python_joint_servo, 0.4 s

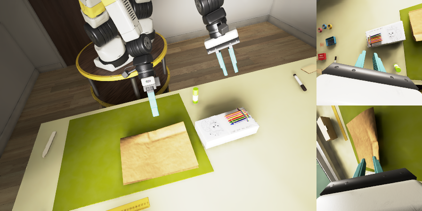R joints 16 21 1 141 57 -29 57, 493 -347 137, 39 -39 -83, -59 59 -56, 26. L joints -27 37 -1 93 -29 31 -21, 697 -97 229, 43 -8 -90, -84 -40 -37, 27. Camera 820 -700 663, -46 53 -72, 83 54 -13
right.servo_j([0.276, 0.363, 0.010, 2.466, 0.992, -0.500, 0.994])
right.gripper.move(0.026)
left.servo_j([-0.467, 0.653, -0.009, 1.625, -0.503, 0.538, -0.360])
left.gripper.move(0.027)

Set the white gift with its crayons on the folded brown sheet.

right.servo_j([0.182, 0.390, 0.004, 2.359, 1.130, -0.511, 0.886])
left.servo_j([-0.299, 0.725, 0.111, 1.614, -0.625, 0.331, -0.707])
